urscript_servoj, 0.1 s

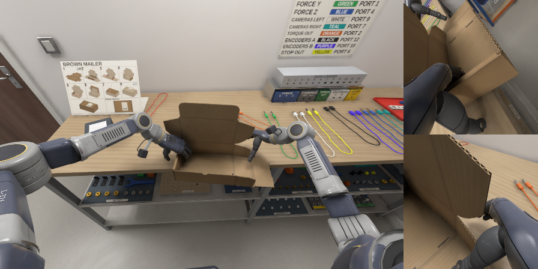R joints 56 48 -57 78 75 -70 -4, 559 -230 935, -11 51 -85, 97 24 2, 96, tips 15 -12 123, 21 104 125, 4 106 125, -12 107 121, -28 104 102. L joints 27 82 -102 63 122 -56 -76, 555 62 903, 10 1 -99, 10 99 2, 63, tips 15 -8 124, 21 -85 125, 4 -86 125, -12 -87 122, -27 -85 109. Torso joints 606. Base. Head -5 44. Camera 116 -8 1471, 71 -6 -70, -9 -100 0
servoj([0.9793, 0.8302, -1.0013, 1.3528, 1.3021, -1.2293, -0.0644]) # right
rq_move(0) # right
set_thumb([0.015, -0.012, 0.123]) # right
set_index([0.021, 0.104, 0.125]) # right
set_middle([0.004, 0.106, 0.125]) # right
set_ring([-0.012, 0.107, 0.121]) # right
set_little([-0.028, 0.104, 0.102]) # right
servoj([0.4724, 1.4260, -1.7749, 1.0959, 2.1233, -0.9785, -1.3178]) # left
rq_move(89) # left
set_thumb([0.015, -0.008, 0.124]) # left
set_index([0.021, -0.085, 0.125]) # left
set_middle([0.004, -0.086, 0.125]) # left
set_ring([-0.012, -0.087, 0.122]) # left
set_little([-0.027, -0.085, 0.109]) # left
set_torso([0.606])
set_base([0.000, 0.000, 0.0000])
set_head([-0.0887, 0.7678])

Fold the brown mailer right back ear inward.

set_thumb([0.015, -0.012, 0.124]) # right
set_index([0.021, 0.106, 0.125]) # right
set_little([-0.028, 0.105, 0.102]) # right
servoj([0.4869, 1.4201, -1.7709, 1.1255, 2.1106, -0.9588, -1.3322]) # left
rq_move(111) # left
set_thumb([0.015, -0.013, 0.124]) # left
set_index([0.021, -0.080, 0.125]) # left
set_middle([0.004, -0.081, 0.125]) # left
set_ring([-0.013, -0.082, 0.122]) # left
set_little([-0.027, -0.080, 0.109]) # left
set_base([0.000, 0.000, -0.0002])
